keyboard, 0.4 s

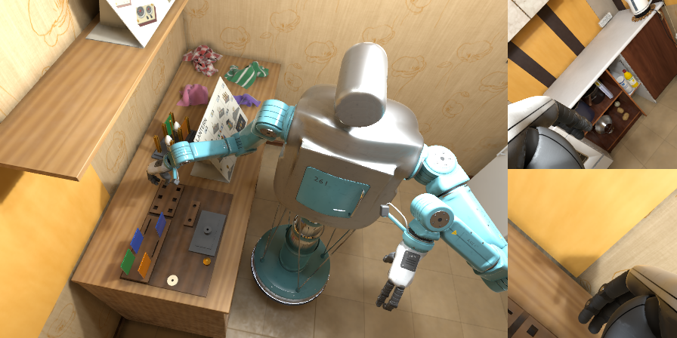R -288 1058 669, 1 100 0, -97 1 23, 20, tips 15 30 124, 24 65 126, 7 64 125. L 383 798 233, 0 100 0, 33 0 94, 96, tips 15 12 123, 21 -106 124, 4 -106 125. Base. Camera 1271, 5 82 58, 100 -7 0

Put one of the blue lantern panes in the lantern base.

R> a5 f36 s83 q1 j1
